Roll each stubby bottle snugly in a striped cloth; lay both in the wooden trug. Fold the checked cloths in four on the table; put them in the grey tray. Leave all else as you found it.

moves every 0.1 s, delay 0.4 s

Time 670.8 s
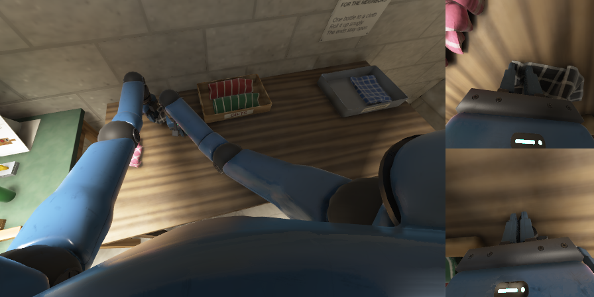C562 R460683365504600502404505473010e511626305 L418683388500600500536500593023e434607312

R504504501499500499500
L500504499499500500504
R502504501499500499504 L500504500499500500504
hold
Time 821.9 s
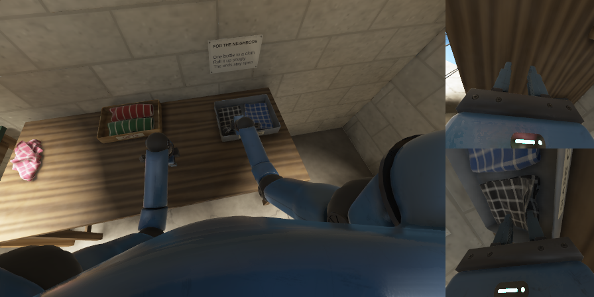C562 R524711399488580559516560422032e549649288 L448694334497599517481483597036e451655247

R502475488
R503473487
R503471487
R503471487
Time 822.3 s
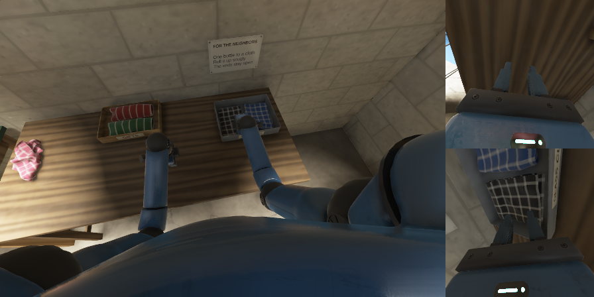C562 R525702394488580559516560422032e550652282 L448694334497599517481483597036e451655247

R502475489
R501483492
R501490496
hold
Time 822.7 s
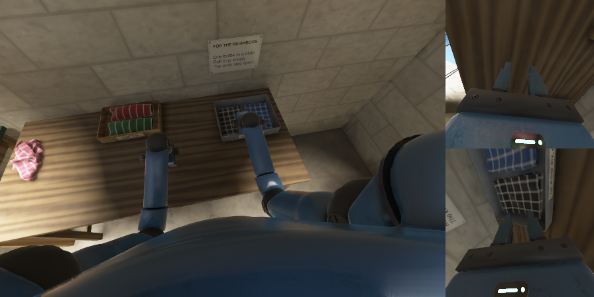C562 R526689388488580559516560422032e552653277 L448694334497599517481483597036e451655247

R500499500
hold
hold
R496499499499500500500 L499497503500501500500
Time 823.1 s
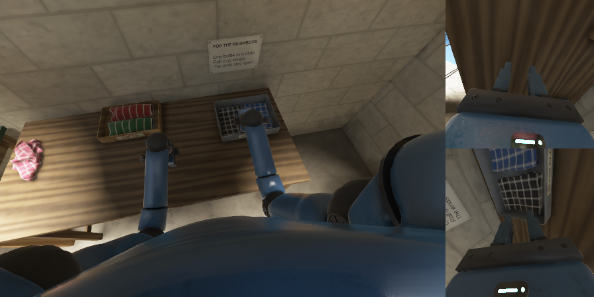C562 R527683385488580559516560422032e552654275 L448694334497599517481483597036e451655247

R491497497 L497494507500503500500
R484495494497499500500 L494490512501505500500
R478493491496499500500 L492486518501507500500
R472491489495499500500 L490482523501509500500
R468490487494498499500 L489480526501511500497
